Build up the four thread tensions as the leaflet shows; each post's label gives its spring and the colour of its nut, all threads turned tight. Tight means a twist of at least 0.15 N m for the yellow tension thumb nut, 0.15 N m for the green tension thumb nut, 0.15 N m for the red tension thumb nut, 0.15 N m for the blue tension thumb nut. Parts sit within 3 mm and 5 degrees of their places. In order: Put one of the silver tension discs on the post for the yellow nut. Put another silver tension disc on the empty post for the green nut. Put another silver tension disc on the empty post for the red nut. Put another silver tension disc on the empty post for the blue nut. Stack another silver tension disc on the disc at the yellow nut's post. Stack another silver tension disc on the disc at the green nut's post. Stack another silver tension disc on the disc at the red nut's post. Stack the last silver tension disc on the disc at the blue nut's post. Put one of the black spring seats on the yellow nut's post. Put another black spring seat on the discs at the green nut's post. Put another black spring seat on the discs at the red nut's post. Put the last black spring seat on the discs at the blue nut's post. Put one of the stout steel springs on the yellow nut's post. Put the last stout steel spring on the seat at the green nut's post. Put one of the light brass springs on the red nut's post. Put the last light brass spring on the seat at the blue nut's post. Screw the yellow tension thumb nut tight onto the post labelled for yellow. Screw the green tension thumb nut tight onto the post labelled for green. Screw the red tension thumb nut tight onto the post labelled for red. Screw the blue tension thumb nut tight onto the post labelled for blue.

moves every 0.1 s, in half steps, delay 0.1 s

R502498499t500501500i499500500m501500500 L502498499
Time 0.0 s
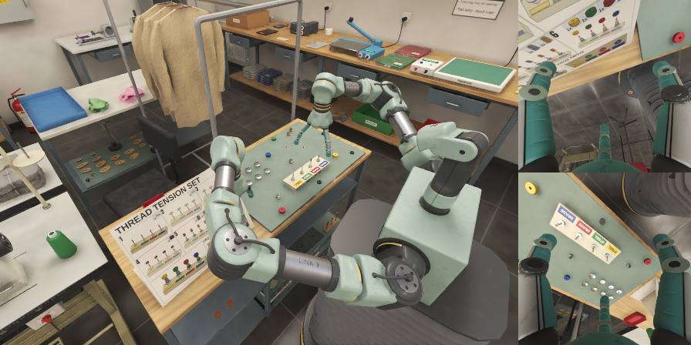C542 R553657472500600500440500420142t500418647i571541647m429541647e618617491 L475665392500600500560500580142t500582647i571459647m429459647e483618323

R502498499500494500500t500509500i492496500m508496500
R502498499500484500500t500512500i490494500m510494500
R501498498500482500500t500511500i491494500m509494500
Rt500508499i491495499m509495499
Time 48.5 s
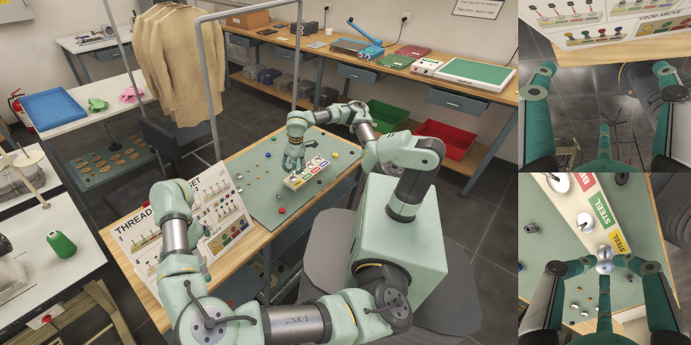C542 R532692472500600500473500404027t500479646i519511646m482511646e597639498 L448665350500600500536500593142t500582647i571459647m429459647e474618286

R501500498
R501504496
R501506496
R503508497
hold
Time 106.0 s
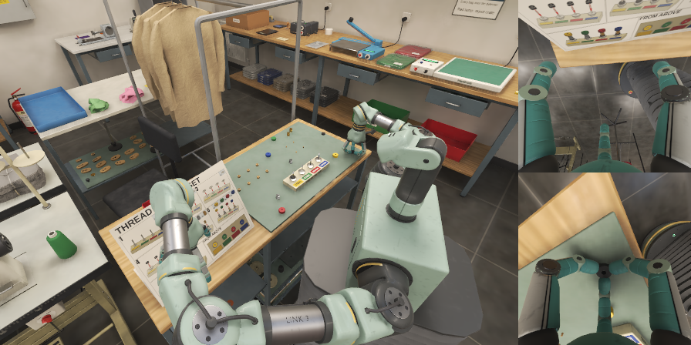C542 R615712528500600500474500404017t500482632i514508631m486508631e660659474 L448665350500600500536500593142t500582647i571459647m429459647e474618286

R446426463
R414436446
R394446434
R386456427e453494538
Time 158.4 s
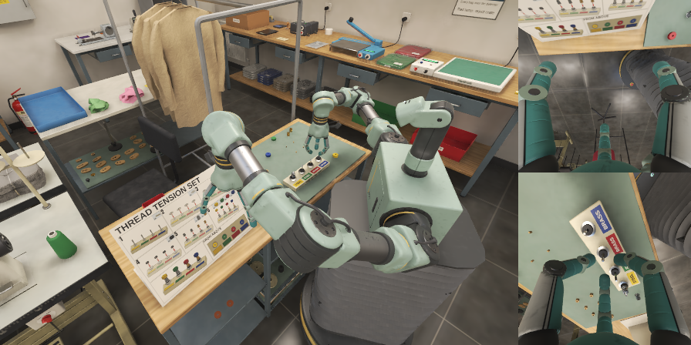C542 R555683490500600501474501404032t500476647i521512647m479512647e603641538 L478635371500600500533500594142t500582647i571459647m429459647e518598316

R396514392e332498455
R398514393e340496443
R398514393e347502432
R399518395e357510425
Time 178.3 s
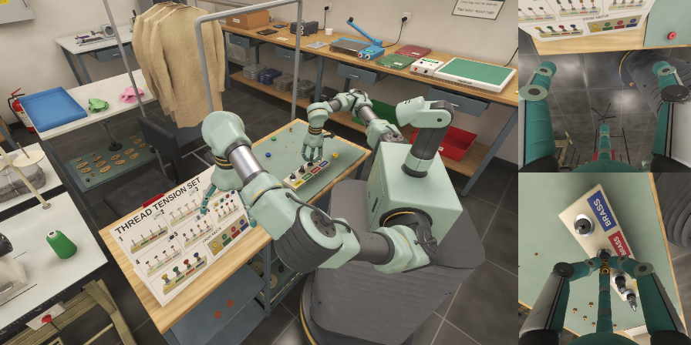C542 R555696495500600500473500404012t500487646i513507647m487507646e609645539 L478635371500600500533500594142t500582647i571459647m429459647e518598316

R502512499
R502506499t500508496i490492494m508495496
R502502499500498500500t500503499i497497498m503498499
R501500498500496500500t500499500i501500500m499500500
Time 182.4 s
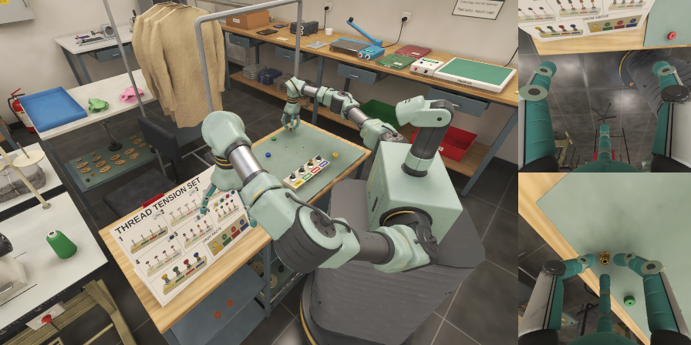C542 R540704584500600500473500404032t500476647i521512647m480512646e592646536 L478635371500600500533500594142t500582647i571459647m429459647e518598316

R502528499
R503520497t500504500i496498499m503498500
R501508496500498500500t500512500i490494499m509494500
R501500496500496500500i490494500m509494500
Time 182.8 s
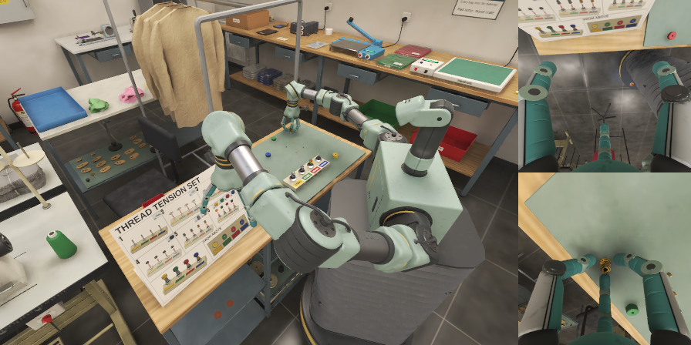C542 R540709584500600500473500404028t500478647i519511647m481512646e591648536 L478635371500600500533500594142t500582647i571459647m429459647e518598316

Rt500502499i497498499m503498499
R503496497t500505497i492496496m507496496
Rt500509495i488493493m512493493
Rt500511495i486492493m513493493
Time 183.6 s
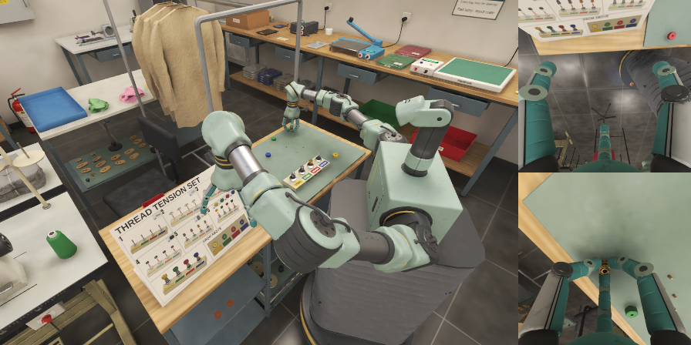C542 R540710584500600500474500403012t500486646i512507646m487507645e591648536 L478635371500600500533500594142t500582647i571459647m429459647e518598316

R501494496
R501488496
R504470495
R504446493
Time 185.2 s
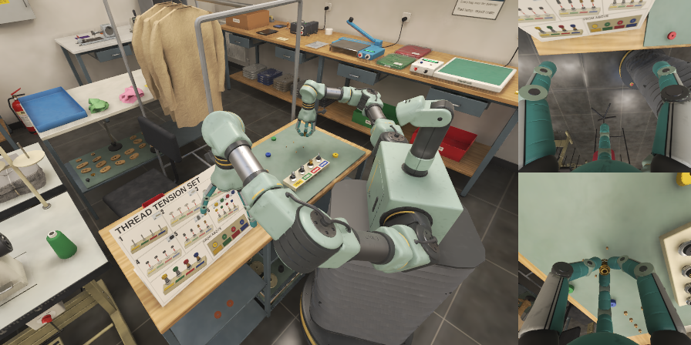C542 R555690538499600501473501404012t500486646i512507646m487507645e625645539 L478635371500600500533500594142t500582647i571459647m429459647e517598316

R545472367
R544474371
R542476377
R536488390
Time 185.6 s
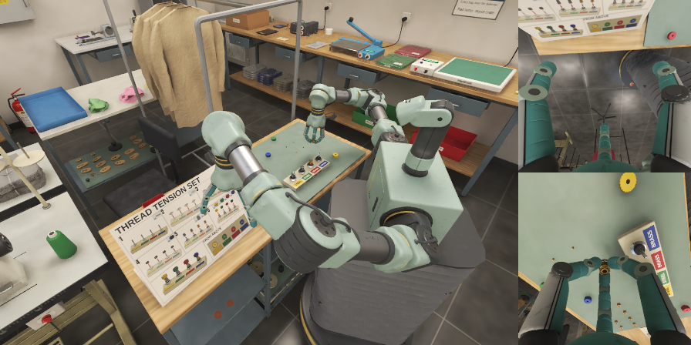C542 R563687518499600501473501404012t500486646i512507646m487507645e628644538 L478635371500600500533500594142t500582647i571459647m429459647e517598316

R531498409
R520512437498502499500
R513520464
R505518483
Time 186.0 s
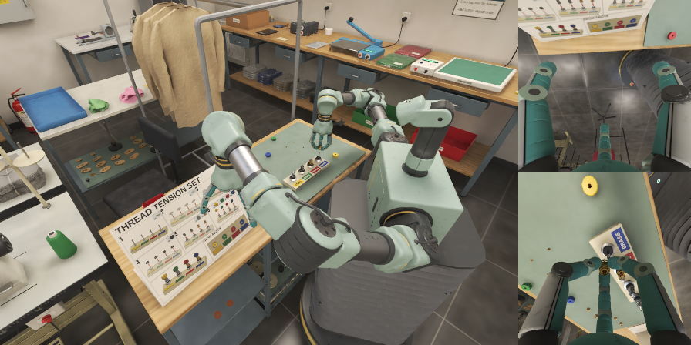C542 R566688506500600501473501404012t500486646i512507646m487507645e627644538 L478635371500600500533500594142t500582647i571459647m429459647e517598316

R502512494498500499500
hold
hold
Rm511494495
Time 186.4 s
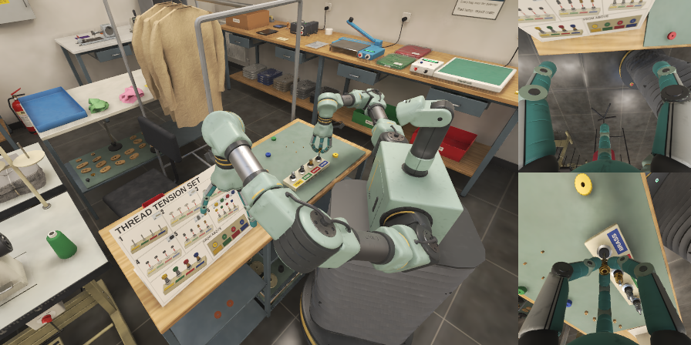C542 R567690506500600500472500404012t500486646i512507646m487507645e627645538 L478635371500600500533500594142t500582647i571459647m429459647e517598316

hold
hold
R502498499
R502502499
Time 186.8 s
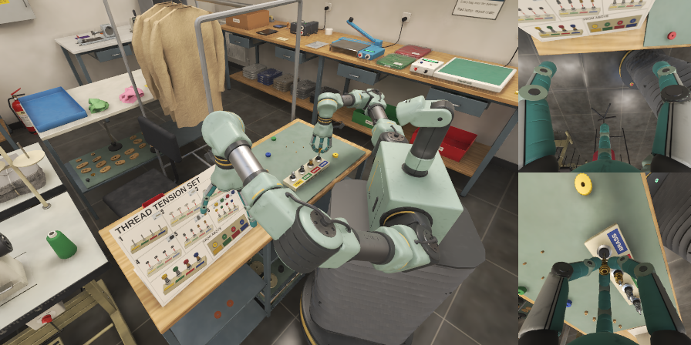C542 R567690506500600500473500404012t500486646i512507646m487507646e627645538 L478635371500600500533500594142t500582647i571459647m429459647e517598316

R501504498
R501506498
R501506498
hold
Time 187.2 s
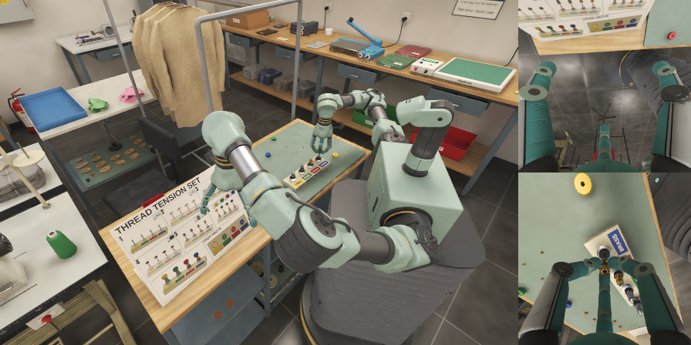C542 R566691506500600500473500404012t500486646i512507646m487507646e627645538 L478635371500600500533500594142t500582647i571459647m429459647e517598316

R503502497
hold
Ri488492493
hold
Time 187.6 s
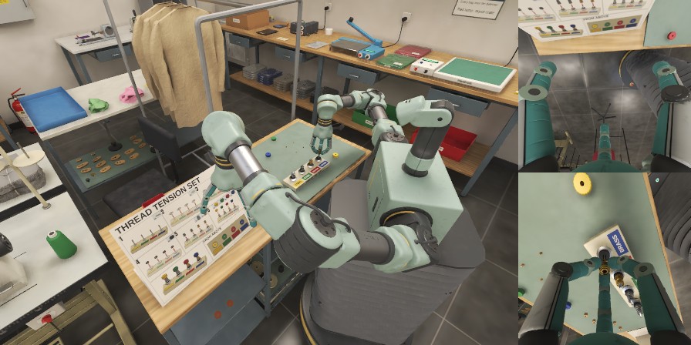C542 R567692506500600500473500404012t500486646i512507646m487507646e628645538 L478635371500600500533500594142t500582647i571459647m429459647e517598316

hold
R501506498
R501514498
R501524498
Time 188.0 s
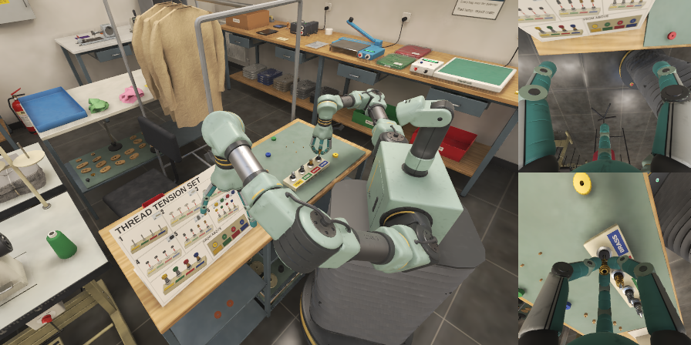C542 R567693506500600500473500404012t500486646i512507646m487507646e628645538 L478635371500600500533500594142t500582647i571459647m429459647e517598316

R502526499
R502524499
R502518499
R501512498
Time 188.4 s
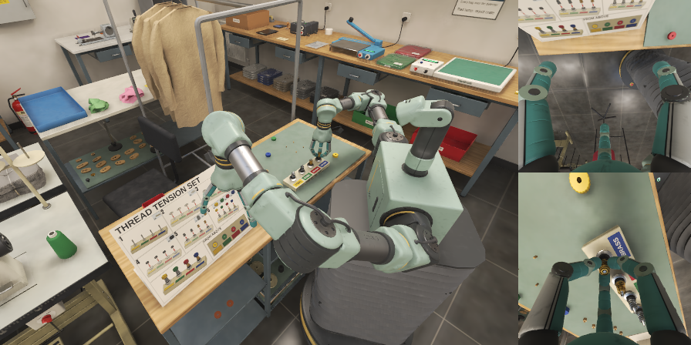C542 R567697506500600500473500404012t500486646i512507646m487507646e628646538 L478635371500600500533500594142t500582647i571459647m429459647e517598316

Rt500507497i491494495m509495496
R501502498500498500500t500502499i497498499m503498499
R502500499500496500500t500499500i501500500m499500500
Rt500498500i502501500m498501500
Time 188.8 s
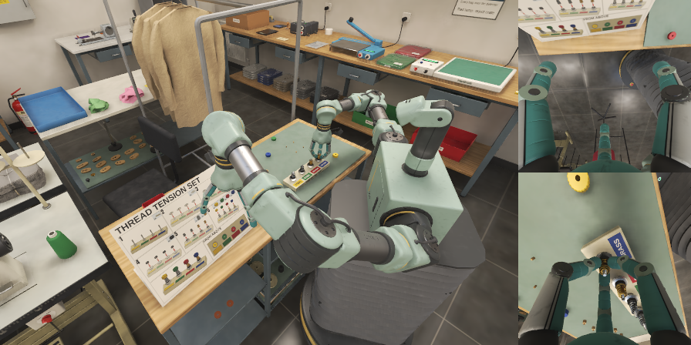C542 R566698506500600500473500404014t500485646i513507647m486507646e628646538 L478635371500600500533500594142t500582647i571459647m429459647e517598316

Rt500497500i503502500m497502500
Rt500496500i503502500m497502500
R501496496t500493500i506504500m494504500
hold
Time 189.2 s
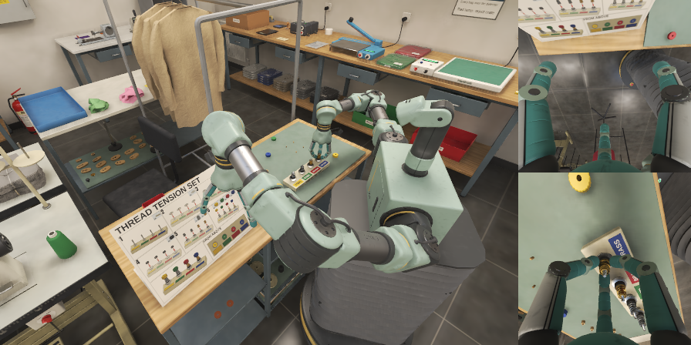C542 R567698506500600500474500403023t500480646i516509646m483510646e629646538 L478635371500600500533500594142t500582647i571459647m429459647e517598316

Rm497502500
R501496498t500497500i504502500m497502500
R501492498t500495500i505503500m496502500
R501488498
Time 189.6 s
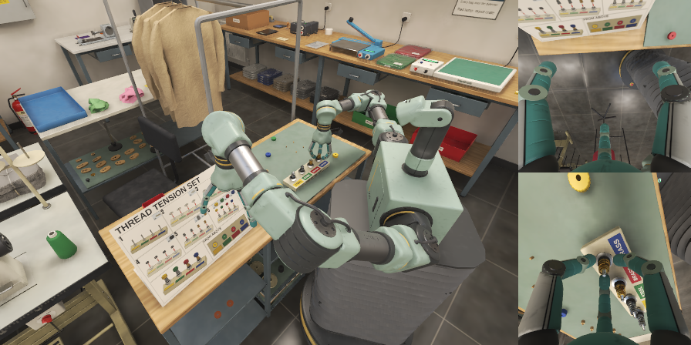C542 R567698506500600500474500403034t500475646i522512646m478512646e628646538 L478635371500600500533500594142t500582647i571459647m429459647e517598316

R501480498
R502474499m499501500
R502466499
R502460499500496500500
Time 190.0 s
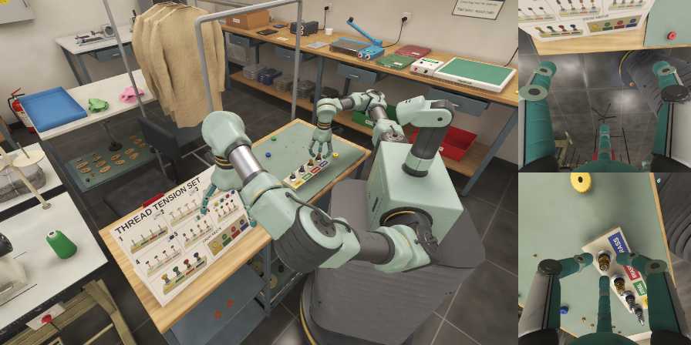C542 R567695506500600500474500403040t500472646i524514646m476514646e628645538 L478635371500600500533500594142t500582647i571459647m429459647e517598316

R506454500500464500500
R512452503502424501500
R524462511502392501500
R538476519500378500500
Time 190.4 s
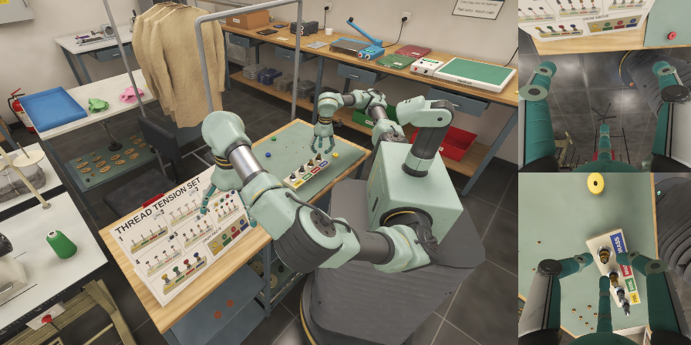C542 R568688507500600500506500400040t500472646i524514646m476514646e629644538 L478635371500600500533500594142t500582647i571459647m429459647e517598316

R547490524500372500500
R552502528500370500500e562512489
R552512528502370501500e562514487
R550520527502370501500e561514483
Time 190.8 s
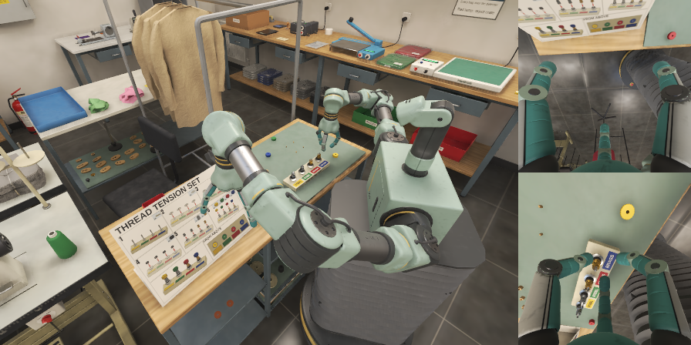C542 R576688511500600500570500428040t500472646i524514646m476514646e639646536 L478635371500600500533500594142t500582647i571459647m429459647e518598316

R547524526500372500500e562510481
R547526524500370500500e560506480
R545528524501370498500
R544526521502370501500
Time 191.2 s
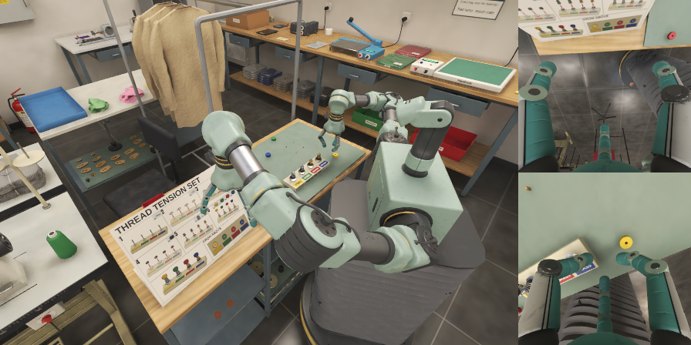C542 R583692516500600500600500492040t500472646i524514646m476514646e650647533 L478635371500600500533500594142t500582647i571459647m429459647e518598316

R538524519502370501500
R534524518502372501500e544488479
R531524515500372500500e537490482
R525524514500372500500e527492485
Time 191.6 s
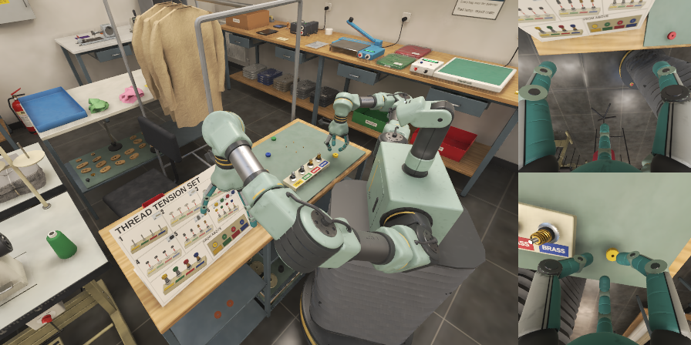C542 R589697519500600500580500560040t500472646i524514646m476514646e658646529 L478635371500600500533500594142t500582647i571459647m429459647e518598316

R520522510500370500500
R515522506500370500500
R510518503502370501500
R506516500502372501500e503482497
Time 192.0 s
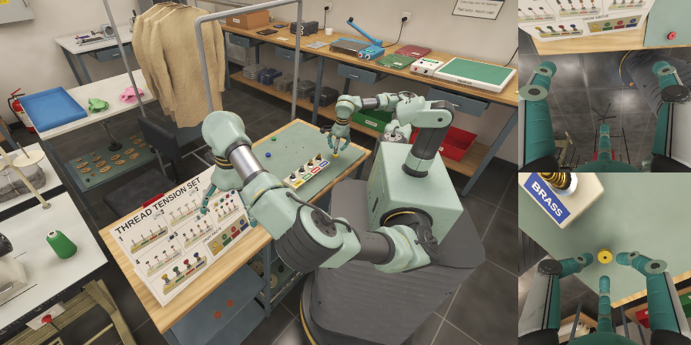C542 R591701521500600500520500598040t500472646i524514646m476514646e661643527 L478635371500600500533500594142t500582647i571459647m429459647e517598316

R504512499502372501500e502486499
R502510499500376500500e496490501
R502506499500406500500
hold
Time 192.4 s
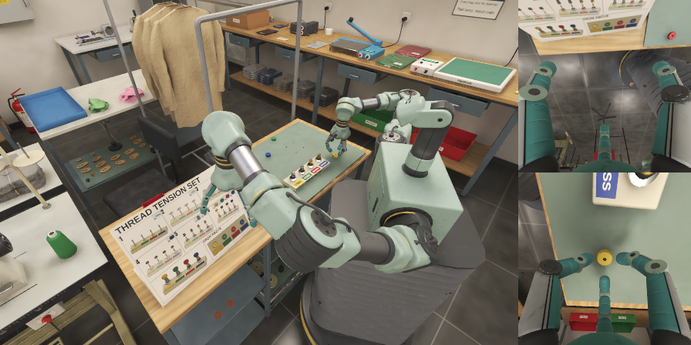C542 R592703521500600500454500589040t500472646i524514646m476514646e662640526 L478635371500600500533500594142t500582647i571459647m429459647e518598316

R501500498
hold
hold
hold
hold
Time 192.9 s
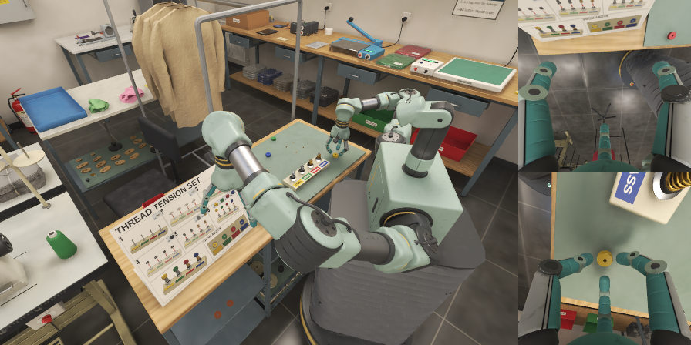C542 R592704521500600500446500584040t500472646i524514646m476514646e662640526 L478635371500600500533500594142t500582647i571459647m429459647e518598316

R501504496
R499514496
R499524496
R499528498
R501524498
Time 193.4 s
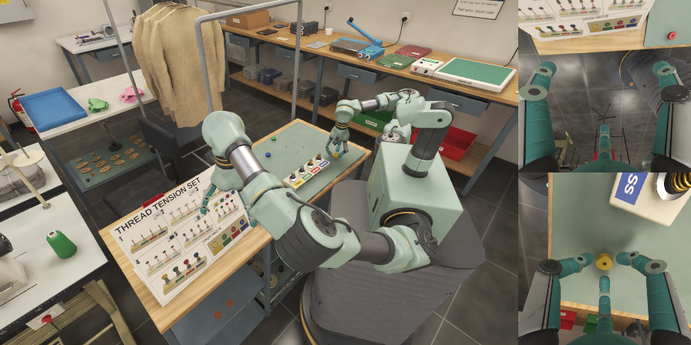C542 R591707520500600500447500585040t500472646i524514646m476514646e661641527 L478635371500600500533500594142t500582647i571459647m429459647e518598316

R501516498500498500500t500503500i497498500m503498500
R502508499t500511500i490494500m510494500
R502502499500496500500
Rt500510500i490495500m509495500
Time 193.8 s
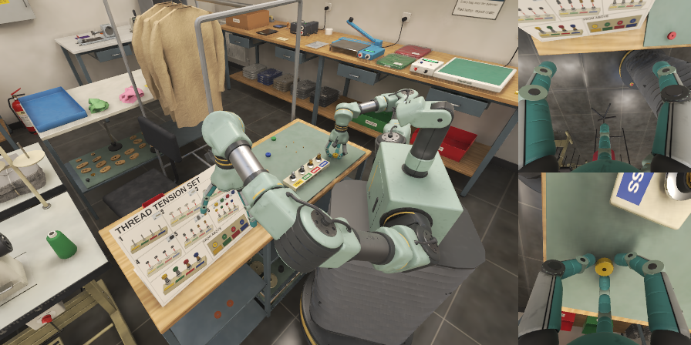C542 R591710521500600500446500584025t500480646i518510647m482510647e661641527 L478635371500600500533500594142t500582647i571459647m429459647e518598316

Rt500502499i496498498m505497498
Rt500506496i490494494m510494494
Rt500510494i485491491m515491491
Ri486492492
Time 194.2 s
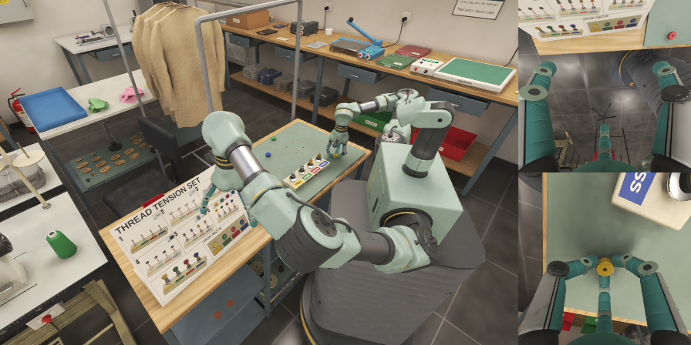C542 R591710521500600500445500583022t500481646i517509646m484509646e661641527 L478635371500600500533500594142t500582647i571459647m429459647e518598316

Rm514493493
R501494496i487493493
R501486496m514493492
R499468496500492500500
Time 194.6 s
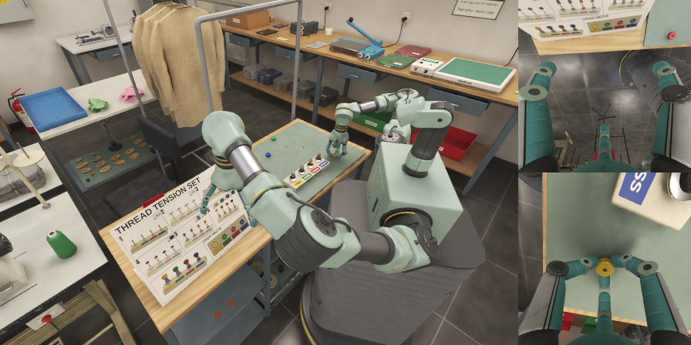C542 R591709520500600500445500583021t500481646i517509646m484509646e661640527 L478635371500600500533500594142t500582647i571459647m429459647e518598316

R495440494500480500500
R479418479500470500500e471500514
R452408459502464501500
R424410438500460500500
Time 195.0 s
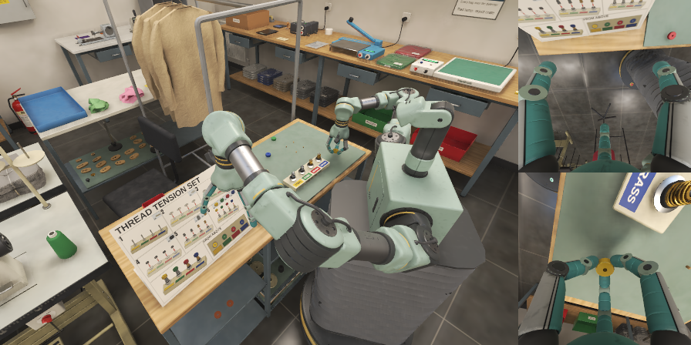C542 R588698518500600500434500575021t500481646i517508646m484509646e658640529 L478635371500600500533500594142t500582647i571459647m429459647e518598316

R404422428500458500500
R394440421500458500500
R390458414500460500500i486494493m513492493
R390472405500460500500
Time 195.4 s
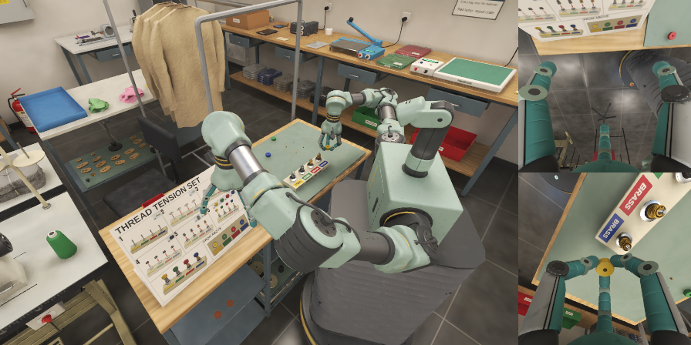C542 R572688506500600500419500558021t500481646i517509646m484509646e633645537 L478635371500600500533500594142t500582647i571459647m429459647e517598317

R392482400500460500500
R392486398500460500500e302520492 Le499500502
R390490399500460500500e315500477 Le499500502
R389490401499460502500e329480465 Le499500502
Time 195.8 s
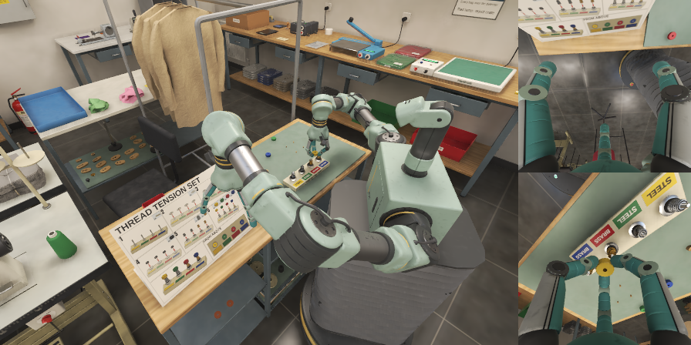C542 R554686491500600500408500538021t500481646i516509646m484509646e600649538 L478635371500600500533500594142t500582647i571459647m429459647e518598316

R392490406499460502500e346472455
R402496415499460502500
R415504427500460500500
R437516446500460500500
